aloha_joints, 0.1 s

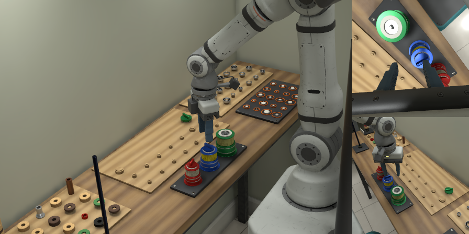R joints -2 -1 135 0 46 132, 382 11 109, 1 0 -100, -76 65 0, 46. Torso joints 370. Camera -362 1234 994, 49 -71 -50, -84 -53 -7
[-0.032, -0.026, 2.361, 0.007, 0.799, 2.308, 0.41, 0.370]

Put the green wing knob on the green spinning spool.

[0.086, 0.076, 2.240, -0.006, 0.818, 1.894, 0.41, 0.370]
